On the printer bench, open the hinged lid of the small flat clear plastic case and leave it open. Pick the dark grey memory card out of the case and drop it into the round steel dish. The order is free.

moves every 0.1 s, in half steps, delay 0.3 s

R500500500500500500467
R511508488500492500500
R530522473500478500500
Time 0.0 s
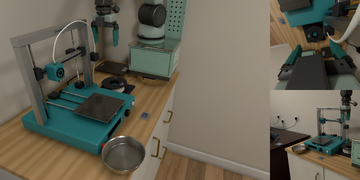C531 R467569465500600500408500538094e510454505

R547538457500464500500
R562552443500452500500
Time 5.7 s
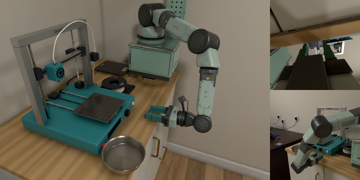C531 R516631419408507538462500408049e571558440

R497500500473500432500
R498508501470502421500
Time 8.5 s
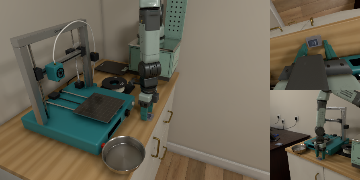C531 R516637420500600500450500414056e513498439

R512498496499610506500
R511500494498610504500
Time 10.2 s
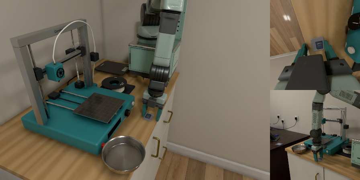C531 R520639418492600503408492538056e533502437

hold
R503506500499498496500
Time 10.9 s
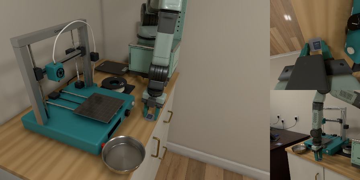C531 R520638418498600500408498539040e521500437

R506500501484500454500
R506502501484500454500
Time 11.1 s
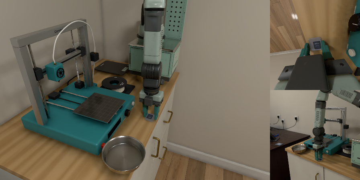C531 R521637418512599495409513539040e501500440

R504500499483500457500
R504496499488500469500
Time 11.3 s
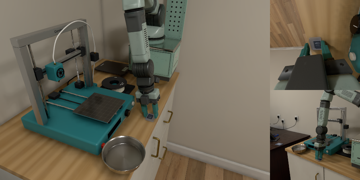C531 R521637418527596488412530538040e482505446

R504492499492500483500
R502494499
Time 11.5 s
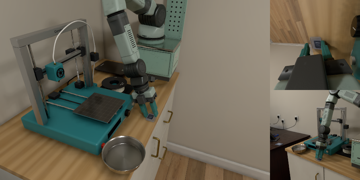C531 R521636418538591484416541536039e473509450

R500496500
hold
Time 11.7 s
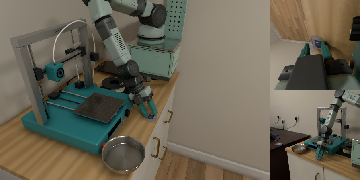C531 R521635418549585480422553533039e460516457

hold
R500500500500500500512
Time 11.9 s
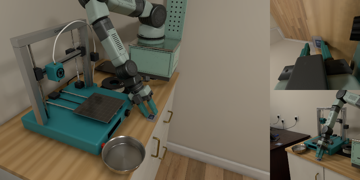C531 R521634417551583478423555533038e458517459

hold
hold
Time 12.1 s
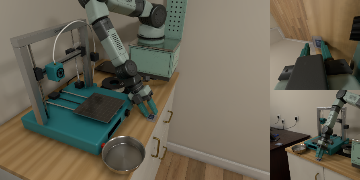C531 R521634417551583478423555533038e458517459

hold
R500500500503500503500
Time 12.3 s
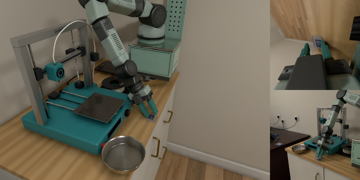C531 R521634417551583478423555533050e458517459

R501504502508498517500
R503508500514498533500
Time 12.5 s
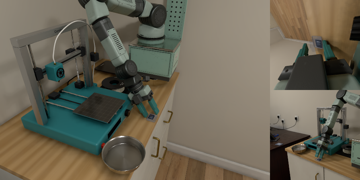C531 R521634417551583478423555533050e458517459

R504512499517500543500
R502514499517500543500
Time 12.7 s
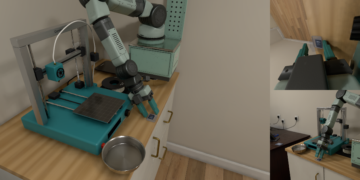C531 R521635418549585479422553533050e459516458

R496514501517500543500
R490514503515500542500
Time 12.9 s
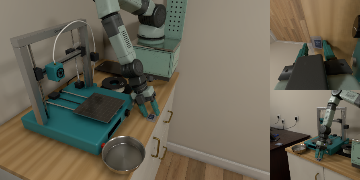C531 R522636418534593486414536536050e479506447

R493508501510500528500
hold
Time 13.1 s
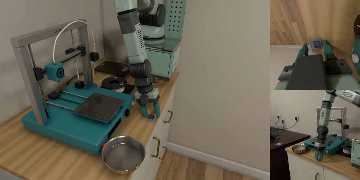C531 R521638418519598492410521538050e498502440

hold
hold
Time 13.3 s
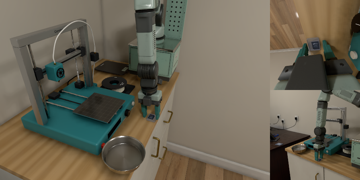C531 R521639418508600497408509538050e512501437

R500500500500500500496
hold
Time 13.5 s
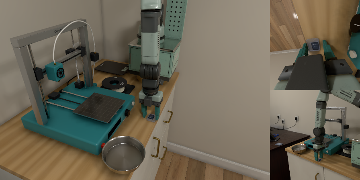C531 R521639418507600497408508539050e513500437

hold
R500500500500500500496
hold
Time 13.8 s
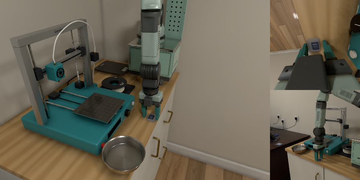C531 R521639418507600497408508539050e513500437

R500500500500500500496
hold
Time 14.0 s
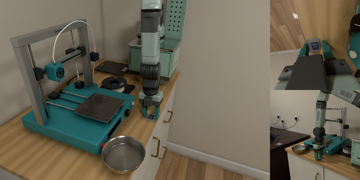C531 R521639418507600497408508539042e513500437

R500500500500500500496
hold
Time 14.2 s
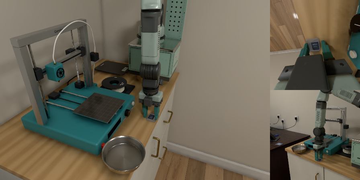C531 R521639418507600497408508539038e513500437

R500500500500500500496
hold
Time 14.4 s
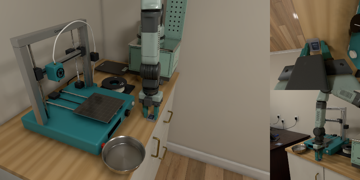C531 R521639418507600497408508539038e513500437

R501502502500500500496
hold
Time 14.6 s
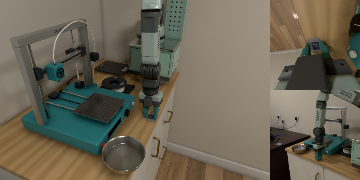C531 R521639418507600497408508539031e513500437

R500500500500500500496
hold
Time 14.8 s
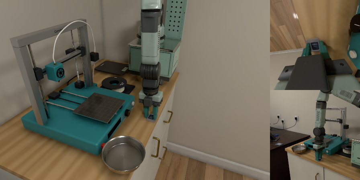C531 R521639418507600497408508539030e513500437

R500500500500500500496
hold
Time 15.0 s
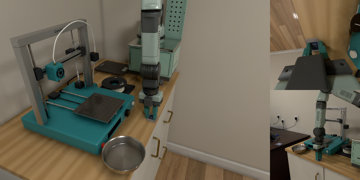C531 R521639418507600497408508539022e514501437

R500500500
hold
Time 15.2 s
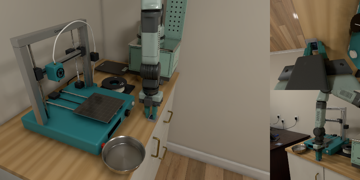C531 R521639418507600497408508539018e513501437

hold
R501490502496500488500
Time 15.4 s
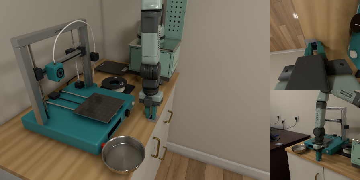C531 R521639418507600497408508539018e514501437

R503482503492500478500
R501484502493500482500
R503494500497500493500
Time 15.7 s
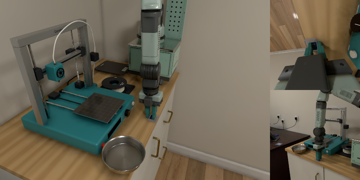C531 R521638418510599496408511538018e510500438

hold
hold
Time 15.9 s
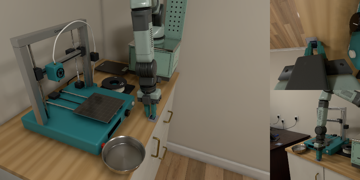C531 R521636418516598493409518538018e504500440

hold
R498500501495500484490
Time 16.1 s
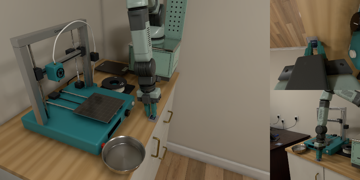C531 R521636418518598493410519538018e500500441

R495500504488500469500
R490498503483500460500
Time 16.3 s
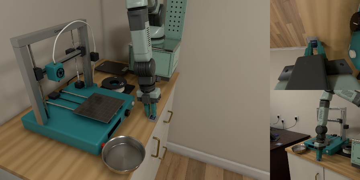C531 R521636418518598492410519538018e499500441

R491496502486500463500
R484490503493500485500
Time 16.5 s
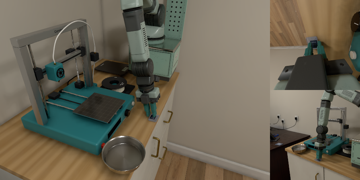C531 R521636419528595489412530537013e485503445

R478488508503500507500
R473488511511500527500
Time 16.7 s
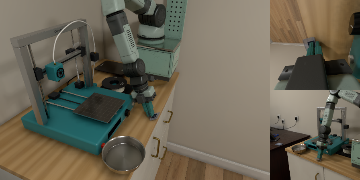C531 R520636419538591484416541535007e476507448

R472492513515500534500
R473498511516500539500
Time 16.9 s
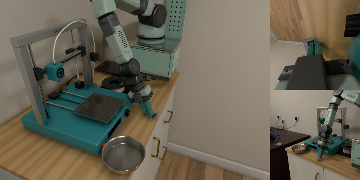C531 R518635420539591484416542535007e469508453

R476506509516500539500
R481506505514500537500
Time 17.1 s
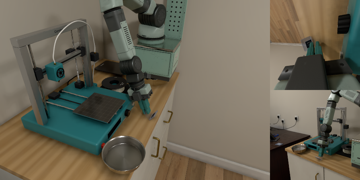C531 R515634421531594488413533536007e475504451

R485504504511500530500
R493494501507500518500
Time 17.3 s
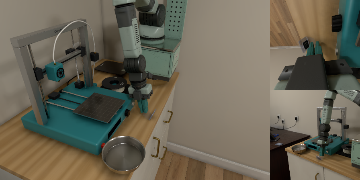C531 R513634422517598493409519538007e488498446

R500486500
R500488500
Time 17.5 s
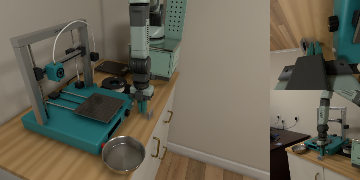C531 R510635423503600499408504539007e510496440

R500496500
R500500500
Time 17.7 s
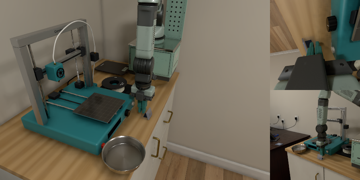C531 R510634423500600500408500539007e513496440

hold
R503502503499500498500
